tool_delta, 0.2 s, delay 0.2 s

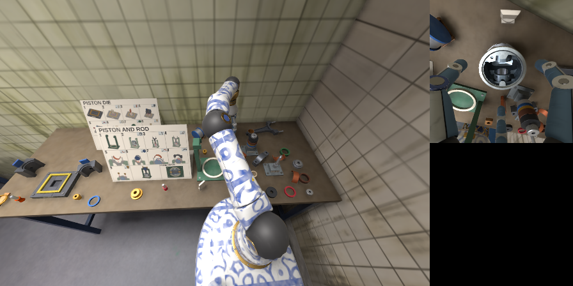R 84 605 650, 1 100 0, 99 -1 -11, 129, tips 0 -73 146, 62 36 147, -63 36 147. Base. Camera 751, 0 78 63, 100 0 0

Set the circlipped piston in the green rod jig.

R501500506500500500501t500501500i500500500m500500500 B500500500
